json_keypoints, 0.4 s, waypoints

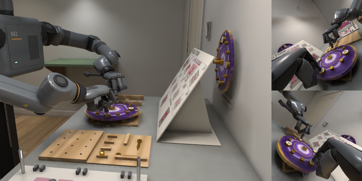R 534 -159 54, 30 42 -85, 50 69 52, 0, tips 23 44 81, 23 45 123, 6 44 75, -13 40 67. L 527 8 53, 34 -39 -86, -59 63 -52, 0, tips 23 -44 81, 23 -45 123, 6 -44 75, -13 -40 67. Base. Camera 764 -876 313, -17 95 -25, 98 18 0
{"right": {"points": [497.6, -209.4, 156.2, 529.1, -165.9, 48.4, 539.2, -152.1, 58.8], "thumb": [23.4, 43.8, 80.6], "index": [23.3, 45.0, 122.8], "middle": [5.6, 44.2, 74.7], "ring": [-13.1, 40.1, 67.0]}, "left": {"points": [485.9, 54.4, 155.4, 521.3, 14.4, 47.4, 533.0, 1.9, 57.7], "thumb": [23.2, -43.9, 80.7], "index": [23.3, -44.7, 122.8], "middle": [5.6, -43.8, 75.3], "ring": [-13.1, -40.1, 67.1]}, "base": [0.0, 0.0, 0.000]}

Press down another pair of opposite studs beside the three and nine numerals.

{"right": {"points": [464.4, -202.4, 161.6, 496.0, -159.1, 53.8, 506.0, -145.2, 64.1], "thumb": [23.2, 43.7, 80.8], "index": [23.4, 46.6, 123.2], "middle": [5.6, 44.2, 74.6], "ring": [-13.1, 39.9, 66.7]}, "left": {"points": [517.3, 45.1, 160.7, 552.7, 5.1, 52.7, 564.3, -7.4, 63.0], "thumb": [23.2, -44.1, 80.8], "index": [23.2, -46.6, 123.5], "middle": [5.6, -43.8, 75.2], "ring": [-13.0, -40.1, 67.3]}}
